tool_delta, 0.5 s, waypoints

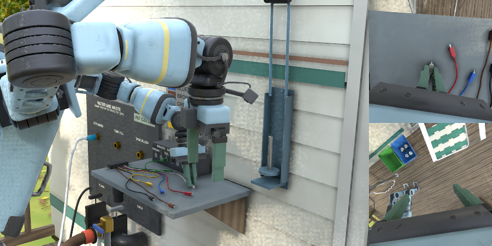R 42 282 884, 0 100 0, 36 0 -93, 110. L 30 550 1529, 13 96 -26, -89 0 -46, 10. Base. Camera 568, 0 22 98, 100 -1 0

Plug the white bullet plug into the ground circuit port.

L511530415510500470490 B500500500
